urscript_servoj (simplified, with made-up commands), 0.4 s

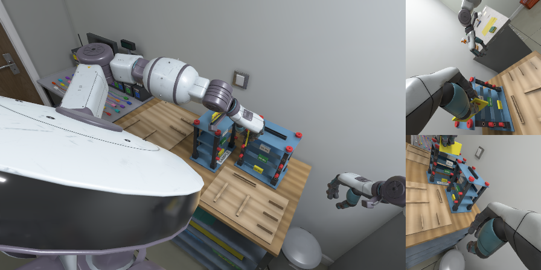R joints 118 56 -110 96 107 -42 -22, 754 -244 196, 0 0 -100, 60 80 1, 19, tips 22 39 153, 34 78 155, 9 78 154. L joints 123 57 -101 126 63 -51 15, 660 130 320, 40 17 -90, -52 85 -7, 0, tips 21 -47 153, 33 -67 155, 9 -68 154. Torso joints 513. Base. Camera 68 -180 890, 54 51 -67, 72 -69 5
right: servoj([2.0508, 0.9776, -1.9123, 1.6682, 1.8720, -0.7343, -0.3791])
right: rq_move(215)
right: set_thumb([0.022, 0.039, 0.153])
right: set_index([0.034, 0.078, 0.155])
right: set_middle([0.009, 0.078, 0.154])
left: servoj([2.1537, 0.9979, -1.7647, 2.1945, 1.0995, -0.8948, 0.2545])
left: rq_move(255)
left: set_thumb([0.021, -0.047, 0.153])
left: set_index([0.033, -0.067, 0.155])
left: set_middle([0.009, -0.068, 0.154])
set_torso([0.513])
set_base([0.000, 0.000, 0.0000])

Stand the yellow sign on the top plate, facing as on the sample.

right: servoj([2.0496, 0.9776, -1.9121, 1.6674, 1.8733, -0.7337, -0.3807])
right: set_index([0.033, 0.078, 0.155])
left: servoj([2.1479, 0.8535, -1.7507, 2.1003, 0.9775, -1.0952, 0.6030])
left: set_thumb([0.024, -0.068, 0.146])
left: set_index([0.030, -0.053, 0.149])
left: set_middle([0.008, -0.058, 0.149])
set_base([0.000, 0.000, 0.0003])
